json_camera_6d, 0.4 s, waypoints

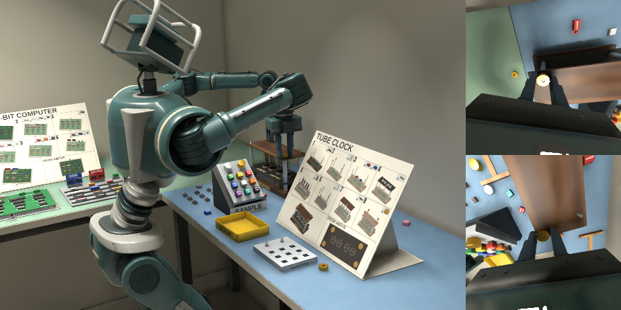R 170 -7 1960, 5 96 28, 92 -16 35, 28. L 136 -66 2167, 5 96 28, 12 28 -95, 27. Base. Camera 1512, -5 -96 -28
{"right": {"position": [0.170, -0.007, 1.960], "rotation": [-0.383, -0.241, 0.892, 0.922, -0.157, 0.354], "gripper": 0.028}, "left": {"position": [0.136, -0.066, 2.167], "rotation": [0.992, -0.077, 0.104, 0.121, 0.277, -0.953], "gripper": 0.027}, "base": [0.000, 0.000, 0.000]}

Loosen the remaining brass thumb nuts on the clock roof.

{"right": {"position": [0.170, -0.007, 1.960], "rotation": [-0.951, -0.035, 0.307, 0.304, -0.284, 0.909], "gripper": 0.014}, "left": {"position": [0.135, -0.067, 2.168], "rotation": [0.548, -0.266, 0.793, 0.835, 0.122, -0.536], "gripper": 0.014}, "base": [0.000, 0.000, -0.001]}
